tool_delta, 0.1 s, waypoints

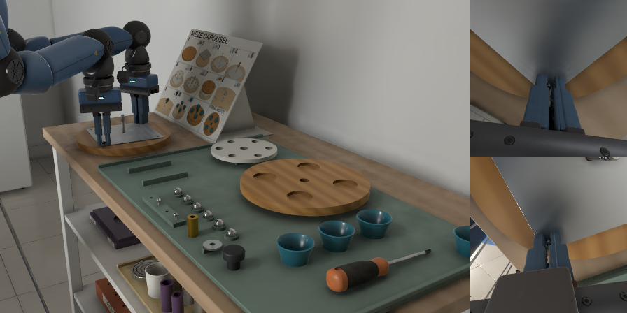R -315 394 1222, 0 100 0, 97 0 26, 8. L -255 393 1405, 0 100 0, -89 0 45, 8. Base. Camera 429, 0 34 94, 100 0 0

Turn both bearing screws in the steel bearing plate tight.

R501500500500501601492 L500499500500500601492 B501501500
